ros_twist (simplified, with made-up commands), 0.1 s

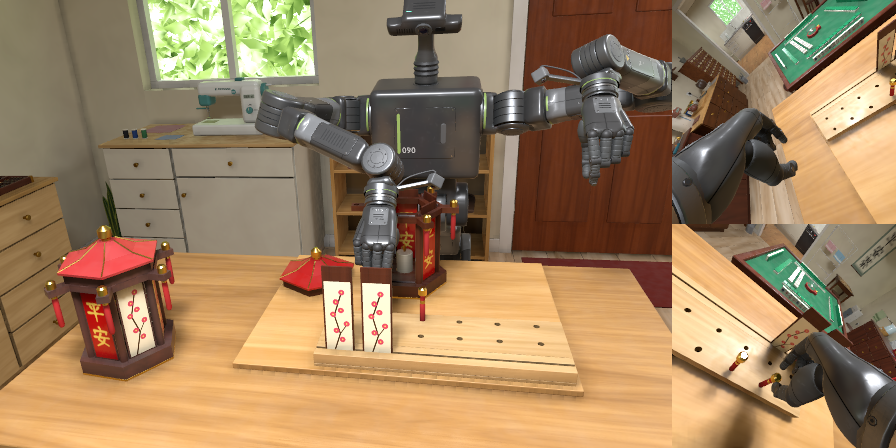R 620 -41 118, 6 0 -100, 100 0 6, 12, tips 15 27 124, 15 66 126, 6 44 74, -10 40 66, -21 39 60. L 506 317 290, 6 -1 -100, -100 0 -6, 18, tips 15 -23 124, 15 -70 126, 6 -43 74, -10 -40 66, -22 -39 60. Base. Camera 1505 74 589, -91 -21 -37, -20 98 -6

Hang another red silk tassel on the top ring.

right_twist: {linear: {x: 0.003, y: -0.011, z: -0.032}, angular: {x: -0.06, y: 0.00, z: -0.03}}
right_gripper: {position: 0.006}
right_thumb: {thumb_x: 0.000, thumb_y: 0.014, thumb_z: 0.000}
right_index: {index_x: 0.011, index_y: -0.035, index_z: 0.000}
right_middle: {middle_x: 0.000, middle_y: 0.000, middle_z: 0.000}
right_ring: {ring_x: 0.000, ring_y: 0.000, ring_z: 0.000}
right_little: {little_x: 0.000, little_y: 0.000, little_z: 0.000}
left_twist: {linear: {x: 0.000, y: 0.000, z: 0.000}, angular: {x: 0.00, y: 0.00, z: 0.00}}
left_gripper: {position: 0.018}
left_thumb: {thumb_x: 0.000, thumb_y: 0.000, thumb_z: 0.000}
left_index: {index_x: 0.000, index_y: 0.000, index_z: 0.000}
left_middle: {middle_x: 0.000, middle_y: 0.000, middle_z: 0.000}
left_ring: {ring_x: 0.000, ring_y: 0.000, ring_z: 0.000}
left_little: {little_x: 0.000, little_y: 0.000, little_z: 0.000}
cmd_vel: {linear: {x: 0.000, y: 0.000}, angular: {z: 0.00}}
